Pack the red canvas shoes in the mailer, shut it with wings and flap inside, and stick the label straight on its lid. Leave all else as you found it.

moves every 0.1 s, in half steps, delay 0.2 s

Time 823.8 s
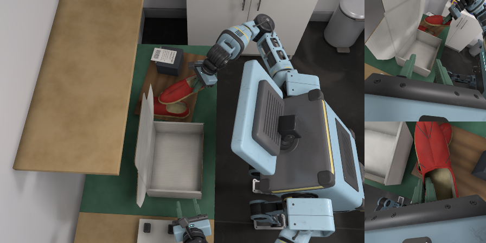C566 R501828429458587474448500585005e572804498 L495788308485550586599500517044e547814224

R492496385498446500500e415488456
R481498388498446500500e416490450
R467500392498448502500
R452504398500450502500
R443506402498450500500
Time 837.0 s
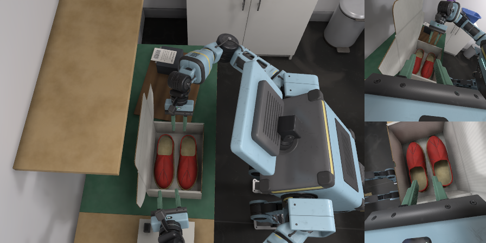C566 R485824392495582442400500508033e539805477 L478781317493540591600500507044e531813239

R483462604484506501500e545500540 L448480525508508500500
R468460592486502501505e522500518 L450480525511508502500
R443460577486498501500e492496491 L448478525511508502500
R423466561486494501504e458490464 L448482523508506500500
R422470545488494502500e449484453 L455482520507506503500
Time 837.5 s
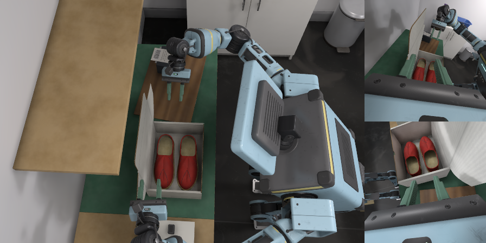C566 R478813419492572431401500511038e547805485 L463775324502532595600500498044e520807254

R430478535490494502500e450480447 L465488518506504501500
R439478529492494502500 L470486514506504501500
R451482520494496501500 L476490511
R464488514496498501500 L483494508502502502500
R481494506498498500503 L493496504
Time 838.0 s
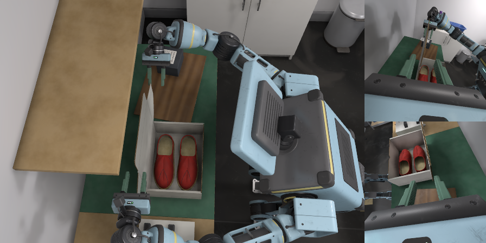C566 R460807430496565424400499505042e534800470 L454771329506527596600501493044e515799268

R494498501500500500500
R500500498 L500500500
hold
hold
hold
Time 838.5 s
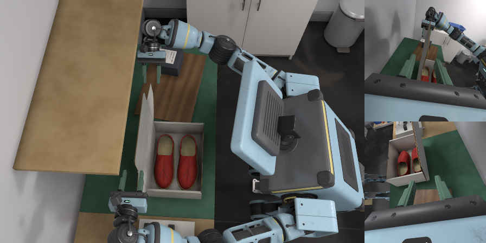C566 R457806430496564423400499505045e531798466 L453771330506526596600502493044e515797270

L500502508500500500497
L502504520500500500494
L503508536500500500495
L504510546500500500494
L505512552500500500494
L504512550500500500496
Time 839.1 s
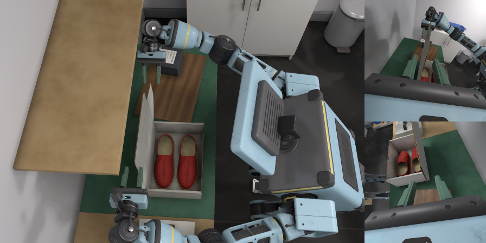C566 R457806430496564423400499505045e531798466 L453772335506526596600502493032e514800271

L504510538
L503506524
L500502510
hold
hold
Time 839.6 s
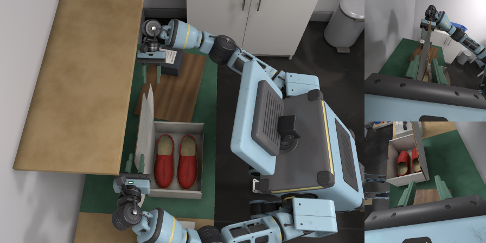C566 R457806430496564423400499505045e531798466 L454774346507526596600502493028e513803273

L500498500500500502494
hold
L502500500500500500494
hold
L500500498500500500494
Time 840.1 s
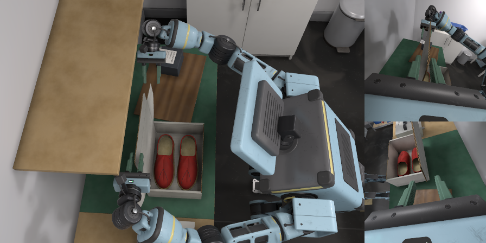C566 R457806430496564423400499505045e531798466 L454774346506526596600503493016e513803273

hold
L500500500500500500497
hold
L500500500500500500497
hold
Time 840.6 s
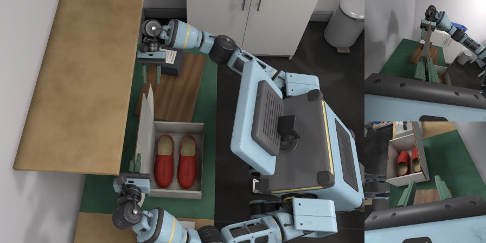C566 R457806430496564423400499505045e531798466 L454774345506526596600502493004e513803273

hold
L506502501501500506500
L515502501501500516500
L529504500502500530504
L539506500502500540500
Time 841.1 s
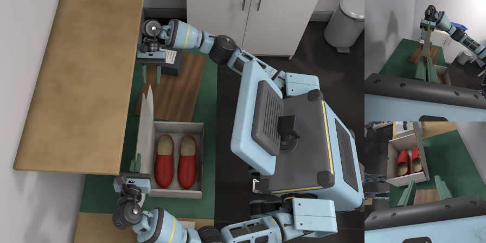C566 R457806430496564423400499505045e531798466 L456774345506526596600506492002e513805271

L540508498502500547500
L538510498502500551500
L530512498503500553500
L522514499503500553500
L516514501503500553500
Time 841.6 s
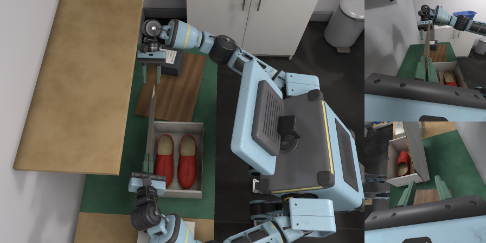C566 R457806430496564423400499505045e531798466 L466776345496523597590544493002e518816259

L512516500502500551500
L510516500502500551500
L510518500503500553500
L508518500503500553500
L506520501503500553500
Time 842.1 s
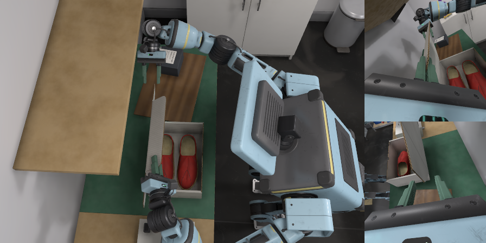C566 R457806430496564423400499505045e531798466 L470779344486515598560580496002e521826254

L504520501502502551500
L504520499502502551500
L502520500504502550500
L500520500504502550500
L500518500502502549500
